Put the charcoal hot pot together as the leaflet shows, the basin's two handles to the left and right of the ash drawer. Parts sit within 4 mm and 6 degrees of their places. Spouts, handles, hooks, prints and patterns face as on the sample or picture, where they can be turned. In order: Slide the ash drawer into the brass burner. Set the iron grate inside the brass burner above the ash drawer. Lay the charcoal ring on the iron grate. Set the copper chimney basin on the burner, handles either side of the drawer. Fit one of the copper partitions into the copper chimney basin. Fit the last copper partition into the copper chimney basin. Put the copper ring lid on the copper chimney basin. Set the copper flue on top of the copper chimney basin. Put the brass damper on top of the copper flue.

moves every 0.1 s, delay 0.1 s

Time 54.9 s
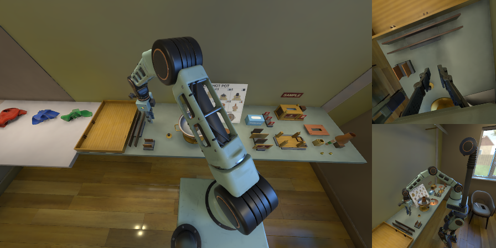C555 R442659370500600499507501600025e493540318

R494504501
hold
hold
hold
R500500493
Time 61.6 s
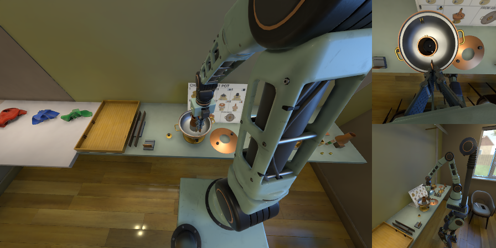C555 R517638342500600500597500524002e527503283

R499511506501500500500e493505510
R499509504
R500508502
R500508501
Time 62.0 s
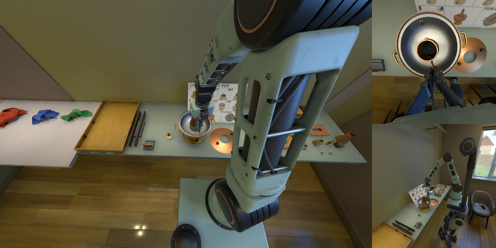C555 R517643344500600501597500524002e524505287

R500507500
R500506500
R500503500
hold
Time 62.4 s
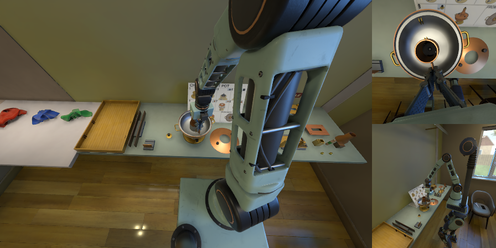C555 R517646344500600501597500524002e524506289

R500500499
hold
R500501500
R500506500
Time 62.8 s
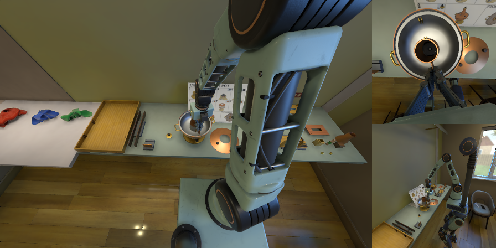C555 R517646344500600501597500524002e524506290

R500512500
R500518500
R500519500
R500515500
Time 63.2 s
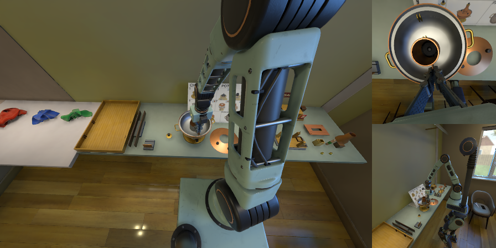C555 R517652344500600501597500524002e523508294

R500510500
R500505500
hold
hold
R500503500500500501514
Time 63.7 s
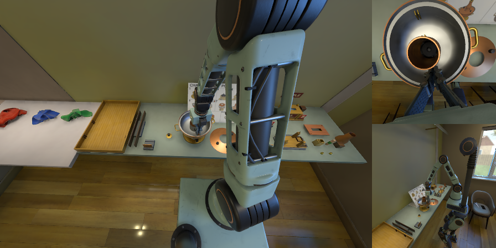C555 R517655344500600501597500524002e522510298

hold
R500502499500500500500
hold
R500499500
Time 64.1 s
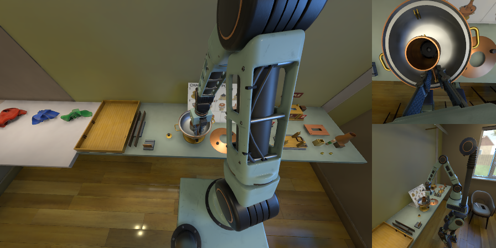C555 R517656344500600501597500524020e522510298

hold
R500496501
R500487500
R500478500
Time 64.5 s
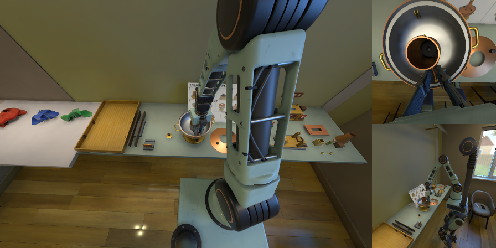C555 R517655344500600501597500524020e522510297

R500471500
R499474500500501500506
R496482500500503500500
R492491499500505500500
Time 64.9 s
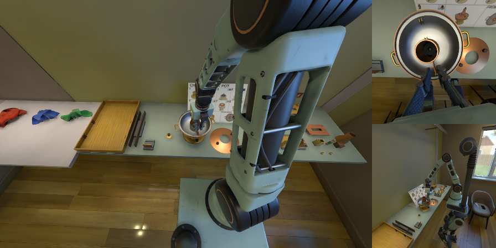C555 R516644344499600502597500522025e524505287

R486496498500509500500
R481499497500513500500
R476500496499516500500
R473500496499518500500
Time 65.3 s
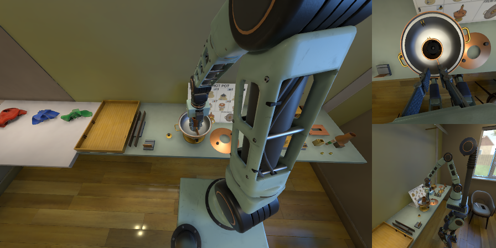C555 R511642343500600502599500510026e522505286

R473501496500519500500
R473501495500519500500
R473500495500519500500
R472500496500519501500
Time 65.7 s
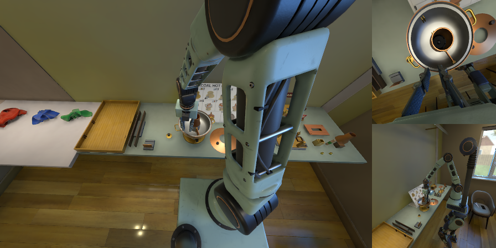C555 R499642341501600501598499482026e517506285

R472500496500519501500
R472502495500519501500
R472505495500519500500
R473508495500519500500
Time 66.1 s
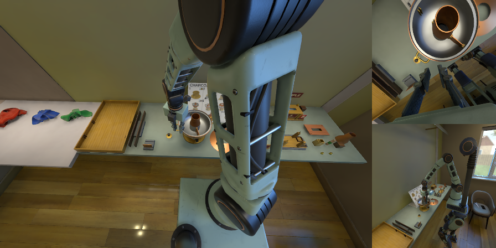C555 R487642339501600501589500454026e510507285

R473510496500519501500
R473511496500519501500
R472511496500519501500
R472511495500518501500
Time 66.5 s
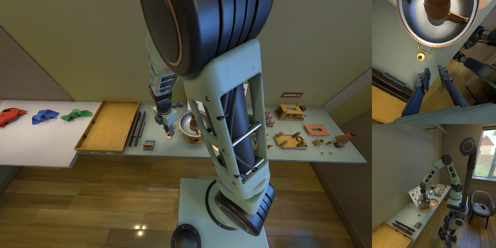C555 R475646337501600501572500431026e502510286

R472511495500519500500
R473511495500519500500
R473511496500519501500e477512496
R472511496500519501500
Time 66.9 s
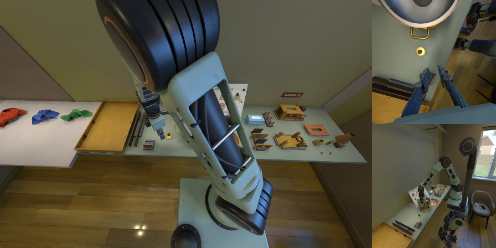C555 R463651335501600500549500413026e492515285

R472511495500518501500
R472511496500519501500
R474510496500518500500
R475510496500517500500
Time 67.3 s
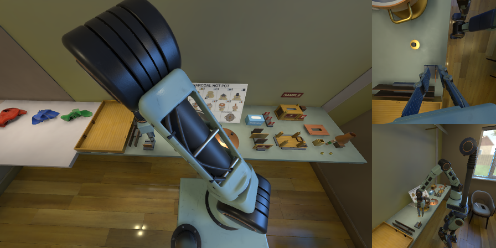C555 R450656334500600500522500402026e482521284

R478509496501515501500
R483506497501511501500
R490504498500507500500
R494502500500504500500
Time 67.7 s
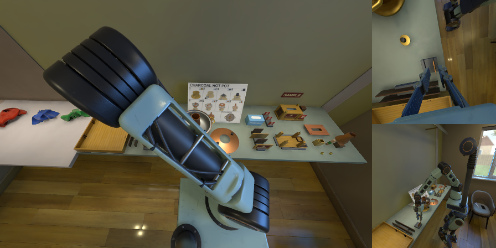C555 R441660332501600500500500400026e475526281

hold
hold
hold
R500506500500501501500
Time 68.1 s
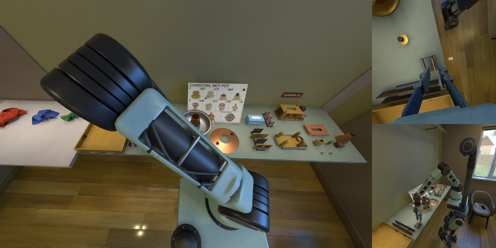C555 R439661332501600500496500400026e473527281

R500513500
R500519501
R499521500
R499519500
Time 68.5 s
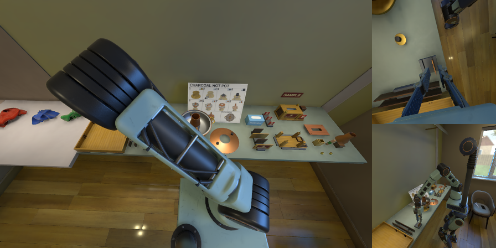C555 R439665332500600500495500400026e472530283

R500515500
R501512501
R500509500
hold
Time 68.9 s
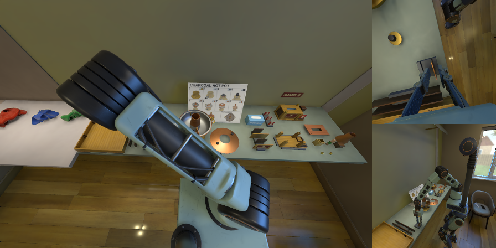C555 R439673332500600500495500400026e469534286

hold
R500500500
hold
R500500500500500500474
hold
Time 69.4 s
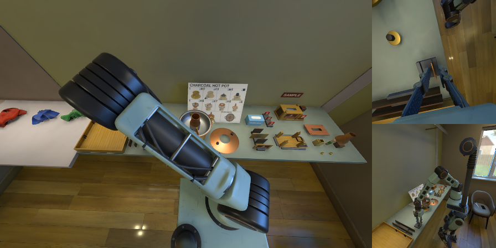C555 R439674332500600500495500400026e469535286

hold
hold
hold
hold
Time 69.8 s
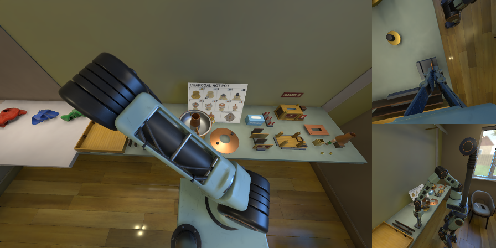C555 R439674332500600500495500400002e469535286

hold
hold
R500499500
R500492500
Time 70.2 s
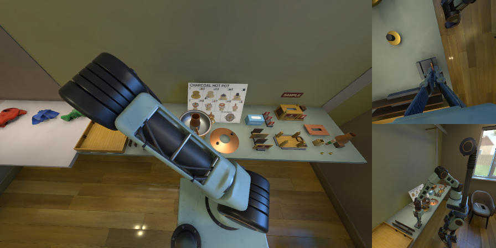C555 R439674332500600500495500400002e469535286

R500483500
R502475502500499500500
R504471504500497500500
R510476508499493499500
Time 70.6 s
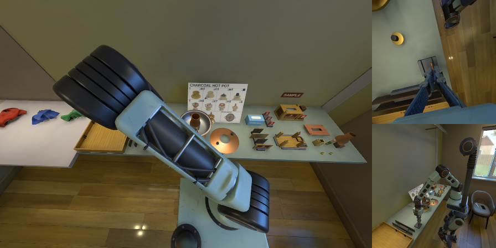C555 R439667332499600500496500400002e472531284

R515483513499489499500
R519485518500486500500
R522484520500483500500
R524484521500482500500
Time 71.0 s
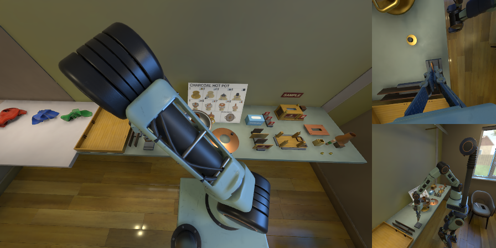C555 R445658337500600500511500401002e478525285

R524484521500482500500
R524484520500482500500
R524484519500482500500
R524484519500482499500
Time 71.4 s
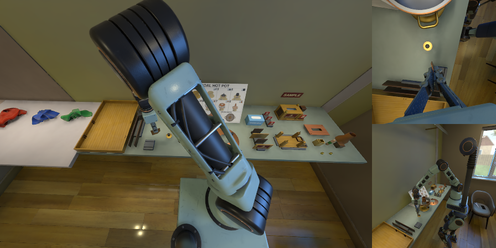C555 R456651346500600500538500407002e487521291

R524485519500482499500
R523485518500483500500
R524485518500482500500
R524486516500482500500
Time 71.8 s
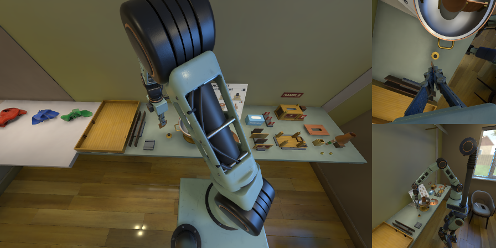C555 R466645355500600500562500421002e495518294

R523487515500482500500
R523490515500482500500
R523492514500482499500
R524493514500482500500
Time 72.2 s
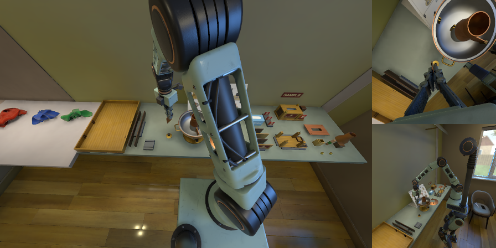C555 R478639362500600500583500444002e504515298

R523494513500483500500
R524497512500482500500
R523499511500482500500
R524500511501482500500
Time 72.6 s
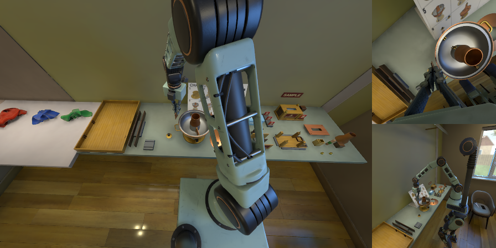C555 R489637368500600499595500469002e510515301

R523500510500482500500
R524500510500482499500
R523500509500483499500
R522500508500483500500
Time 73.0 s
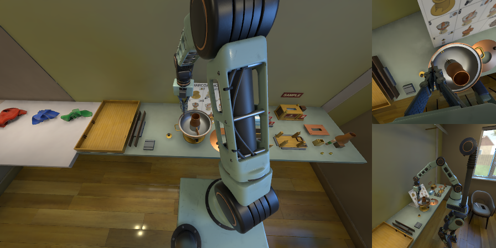C555 R498637372500600500600500493002e515515303

R522499508500483500500
R517499506500487500500
R513500504500490500500
R509503503500493500500
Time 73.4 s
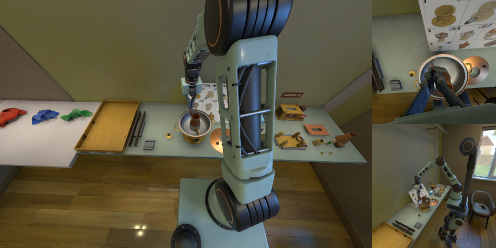C555 R507637375500600500598500518002e521515305

R505505502500496500500
R502504501
hold
hold
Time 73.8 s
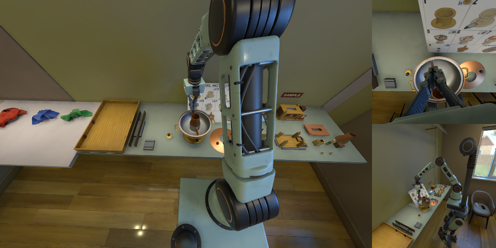C555 R509638376500600500597500523002e521516306

R500504496500499500500
R500508493
R500509493
R500508495
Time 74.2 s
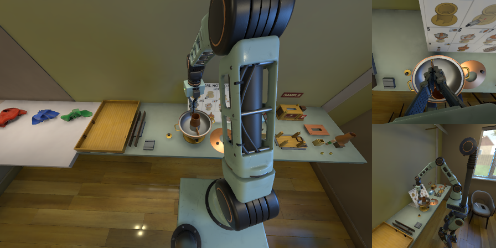C555 R509640375500600500597500524002e521516306

R500508498
R500508500499499500500
R500507500
R500506500500500500500
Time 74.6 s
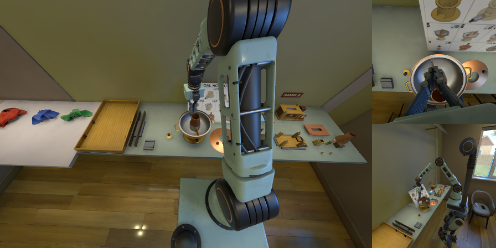C555 R509644373500600499597500525002e521517308

hold
R500501500
hold
hold
R500506500
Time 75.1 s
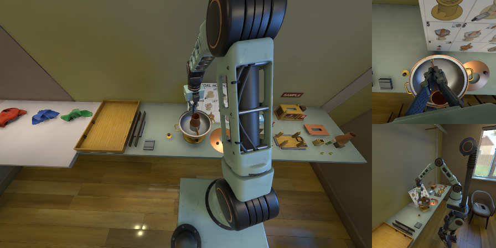C555 R509646373500600499597500525002e521518309

R500513500
R500518500
R500519499
R500516499
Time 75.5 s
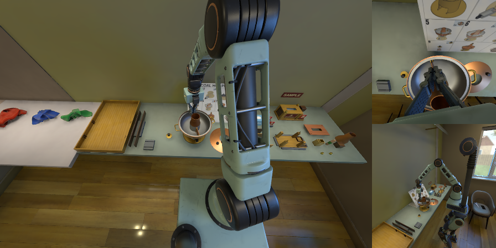C555 R509651373500600499597500525002e520520311

R500511500
hold
hold
R500502499500500500514
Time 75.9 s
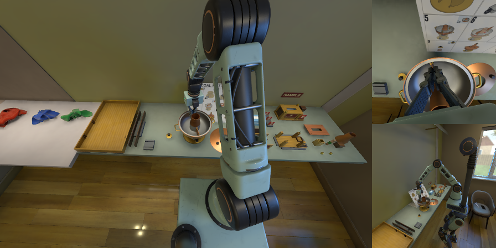C555 R509655374500600499597500525002e520522314

hold
hold
hold
R500498501
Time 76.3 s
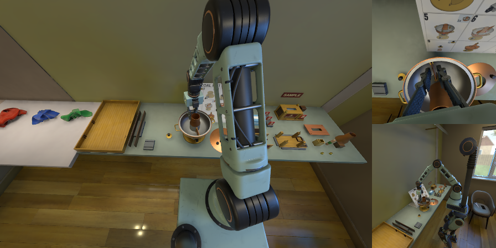C555 R509656373500600499597500525020e520522314

R500492501
R500484500
R500475500
R500471500500500500521
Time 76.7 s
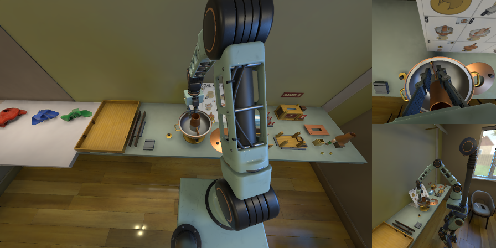C555 R509652373500600499597500525020e520520312

R501477500
R504485501
R508492504500499499500
R513498506500498500500
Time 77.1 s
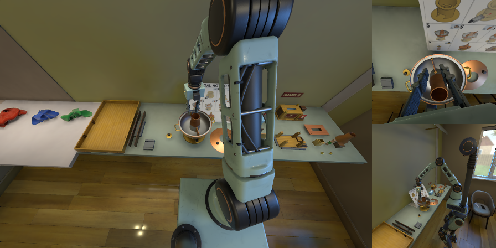C555 R510642374500600499597500525042e522516307

R519501507500498500500
R524501507500497500500
R526500506500496500500
R528500505500496500500
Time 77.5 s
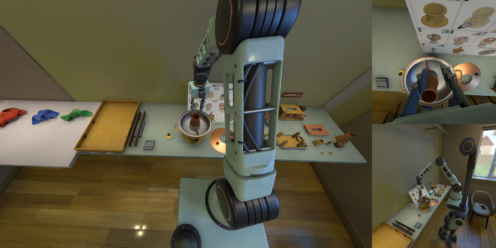C555 R519642377500600500596500529041e526517309

R535500503500496500500
R542500501500495500500
R547500497500494500500
R550502492500493500500
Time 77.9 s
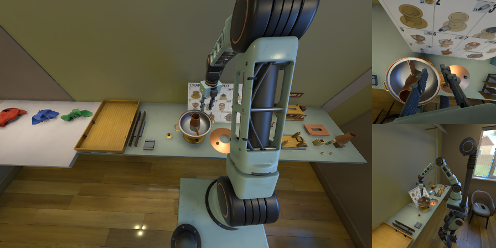C555 R533642378500600499594500535041e532517309

R548508487501493499500
R545515483501494499500
R541522479500495500500
R538527477500495500500
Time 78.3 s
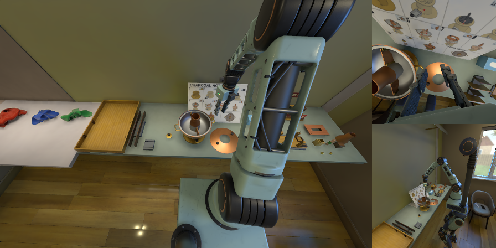C555 R557646371500600500589500545041e545517308

R534528475500495499500
R532527474500496499500
R528523477500496500500
R523520480500497500500
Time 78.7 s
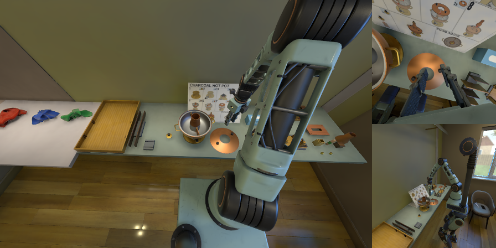C555 R570657362500600500586500551041e552519309

R516514485500498499500
R510508491
R505504496
hold
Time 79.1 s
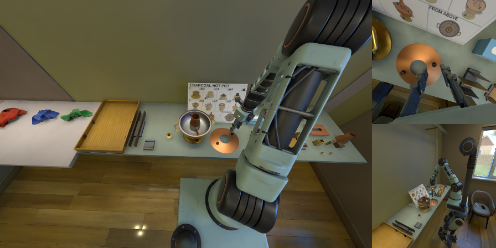C555 R578664355500600501584500554041e558521309

hold
hold
R500505501e498503505
R500512501e500507509
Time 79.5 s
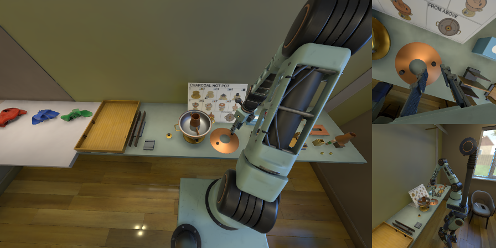C555 R578664355500600500584500554041e558521309

R499518501e503511511
R499521501e505513512
R499519501e505513512
R500516501e504511509
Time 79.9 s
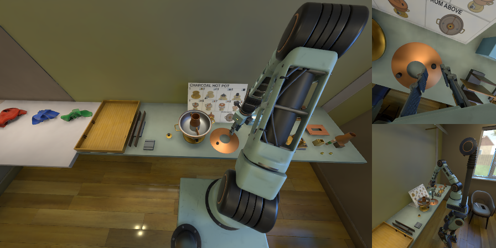C555 R578671355500600500584500554041e559525314

R500512500e503509507
R500509500e502506505
R500504500e501503503
Re501501500
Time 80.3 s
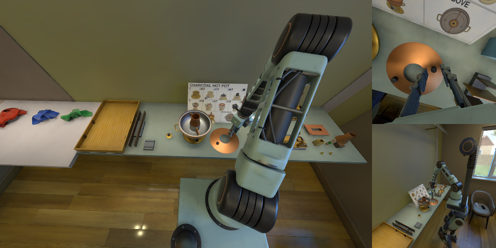C555 R578677355500600500584500554041e560529317

hold
R500500500
R500500500500500500460
hold
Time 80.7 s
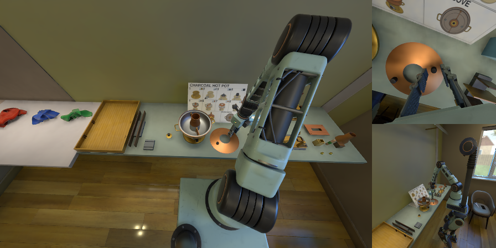C555 R578677355500600500584499554041e561529317

hold
hold
hold
hold
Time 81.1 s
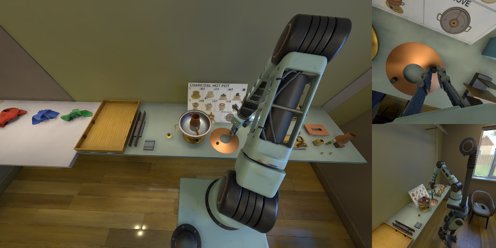C555 R578677355500600500584500553017e561529317

hold
hold
R500499500
R500492500
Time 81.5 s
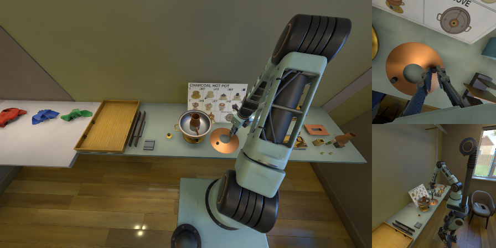C555 R578677355500600500584499553016e561529317

R500483500
R500473500
R501466500
R506457499499500501500
